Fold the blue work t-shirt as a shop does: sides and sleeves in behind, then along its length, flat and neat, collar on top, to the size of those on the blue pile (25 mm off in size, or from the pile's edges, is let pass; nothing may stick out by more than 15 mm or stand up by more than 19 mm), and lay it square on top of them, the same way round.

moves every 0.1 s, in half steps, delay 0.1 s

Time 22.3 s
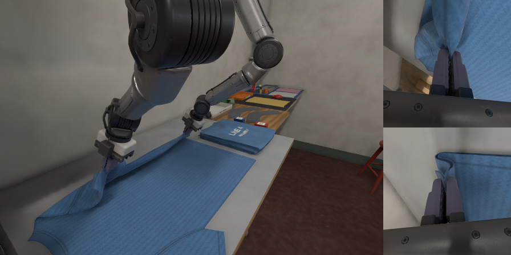C522 R496597473458586530570552450004e572503437 L441583371460591505586540468003e501493316

R511514491510502513500 L531542480509488511500e540494537
R510514493509500511500 L527542479509490508500e530500535
R510514496507500510500 L524544484507492507500e521504538
R508516494506500508500 L520542486506492506500
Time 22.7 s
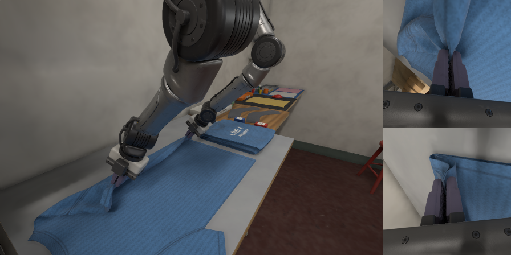C522 R498600471450579536564562454004e568502428 L448592366451587507585549478003e509491324

R506514494506500506500 L517538489504494504500
R504514496504500504500 L516538490504496501500
R504512499 L511534491504496501500
R501510499 L507530493
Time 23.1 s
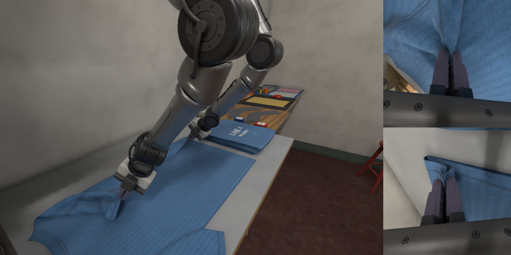C522 R500604469446575539561566457004e563502424 L452601363449585508584552484003e513493334

R503506500 L506520497503498500500
hold
R501502499 L501500499500500500500
hold
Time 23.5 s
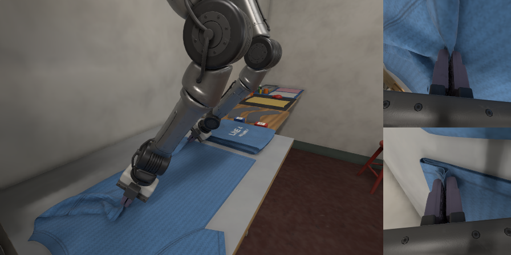C522 R500605469446575539561567457004e562503424 L453605362448585509584553486003e514495341

R500500500 L500500500
hold
hold
hold
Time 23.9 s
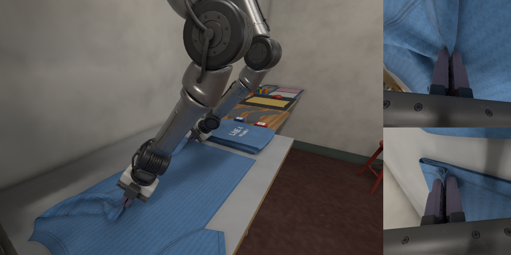C522 R500605469446575539561567457004e562503424 L453605362448585509584553486003e514495341

hold
R500500500500500500510 L500500500500500500510
R500502500494500492508 L500500500499500496509
R503502500487500484513 L503500500499500490514
R503502497486500480500 L504502499499500487500
R506502497486500480509 L507502499499500484518
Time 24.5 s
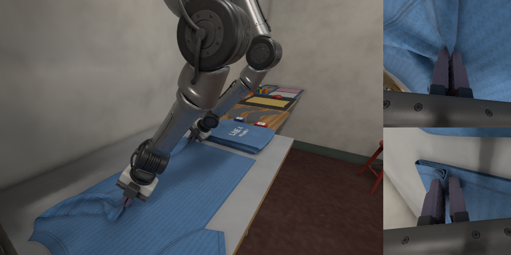C522 R500606469451579535564561454013e565503428 L454605362451587508585550485003e511495335

R503502497486500480500 L504502499497500486500e473502462
R503500497484500479500 L504502499497500486503
R504500499484500479500 L504502501497500486500e479502479
R506500497486500480500 L506500497497500486500
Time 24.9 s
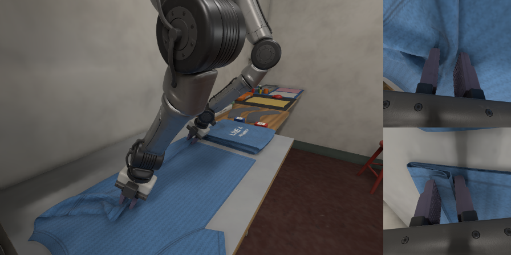C522 R501606468464590526573544448022e570504438 L455606362461592506590540484022e505496326

R511502491487500482500 L514500497497500483500e484500482
R518502484487500482500 L521502493497500480500e483500477
R521502484487500482500 L525502491497500477500e477498472
R520502486486500483500 L524500490497500477500e473498470
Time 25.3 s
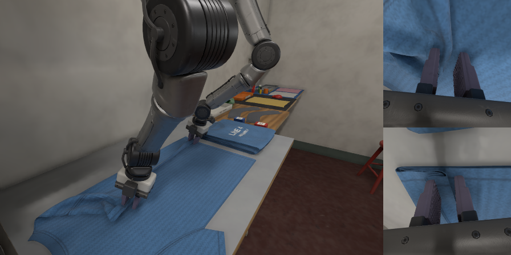C522 R504606467478596517578528444022e571505444 L458606361473596504595528484022e501496322

R520502486486500483500 L523500491497500480500e474498475
R523502486489500483500 L524500490497500480500
R521502484493500490500 L524500490
R518502484 L523500491
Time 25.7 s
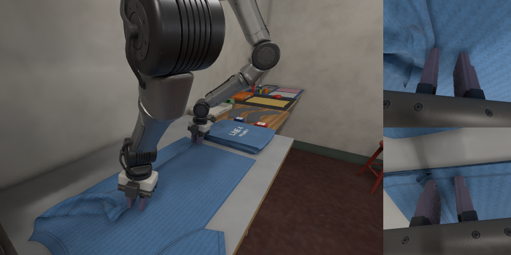C522 R509606463490599507581512442022e572505447 L463606359488599502598512483022e496496316

R523500486 L525500491
R523498486 L525500491
R520496486 L523496491499500499500
R521492484499500499503 L525490491500500497503
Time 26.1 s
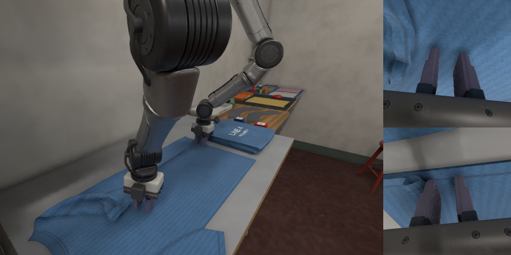C522 R513606460492599506581510442022e574503446 L468606357490599502598511483022e499494316

R524482484e521484484 L527482490500500497500
R525472483499500496507 L528474489499500496506
R525462480496500493500 L528462489499500493500
R524454482496500493505 L527452490500500492506e510466467
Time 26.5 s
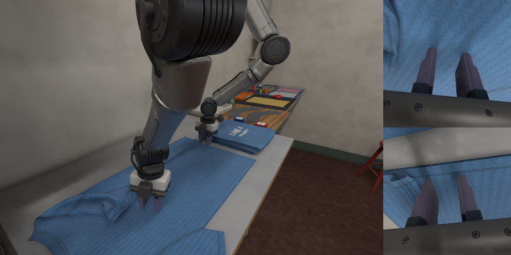C522 R518603457493600505581508442029e579500443 L474602355492600501598508483028e502490314

R524444482494500492500 L528442491499500490500e508460463
R524440484494500492500 L527440490499500490500e510460465
R514460491496500496500 L517462494499500493500e507474479
Le501492493
